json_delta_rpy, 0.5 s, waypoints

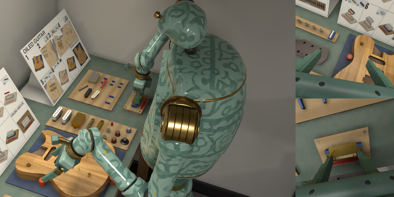R 192 -408 41, 0 0 -100, -19 -98 0, 61. L 445 181 156, 65 0 -76, 0 -100 -1, 110. Base. Camera 125 1158 1341, 1 -77 -64, -99 -11 11

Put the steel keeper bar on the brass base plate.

{"right": {"position": {"x": 97.9, "y": -16.1, "z": 14.7}, "rotation": {"roll": -0.1, "pitch": 0.4, "yaw": 21.8}, "grip": 0.25}, "left": {"position": {"x": 0.3, "y": -0.1, "z": 0.0}}, "base": {"forward": 0.0, "left": 0.1, "turn_left": 0.0}}
